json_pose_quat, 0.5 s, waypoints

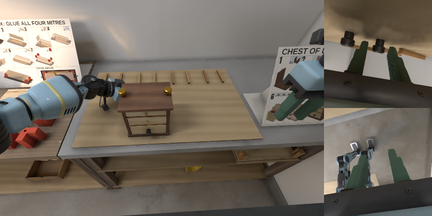R 371 -299 259, 0 1 -100, 0 -100 -1, 36. L 703 93 29, 41 -74 -54, 87 50 -1, 34. Base. Head -3 50. Camera 186 -4 519, 64 -3 -77, -5 -100 0
{"right": {"position": [0.371, -0.299, 0.259], "rotation": [0.004, -1.000, 0.001, 0.001], "gripper": 0.036}, "left": {"position": [0.703, 0.093, 0.029], "rotation": [0.414, 0.438, 0.759, -0.246], "gripper": 0.034}, "base": [0.000, 0.000, 0.000], "head": [-0.052, 0.874]}

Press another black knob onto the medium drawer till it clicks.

{"right": {"position": [0.374, -0.295, 0.259], "rotation": [0.008, -1.000, 0.001, 0.000]}, "left": {"position": [0.703, 0.093, 0.034], "rotation": [0.413, 0.444, 0.757, -0.243], "gripper": 0.013}, "head": [-0.054, 0.874]}
